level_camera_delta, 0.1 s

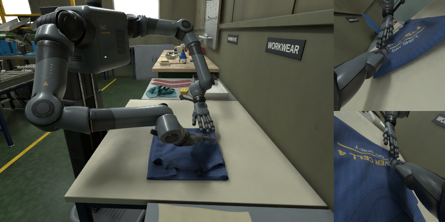R 100 459 636, 19 98 8, 67 -19 72, 28, tips 58 103 74, 33 143 96, 6 153 102, -22 144 97. L 161 461 859, 2 98 -20, -11 20 97, 28, tips 58 -103 74, 33 -143 96, 6 -153 101, -22 -145 97. Base. Camera 1268, 0 39 92, 100 1 0

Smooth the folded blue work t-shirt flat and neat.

R499510503501502499501t500500500i500499501m500500500r500500500 L502507502500501500499t500500500i500500500m500500500r500501501 B500500500
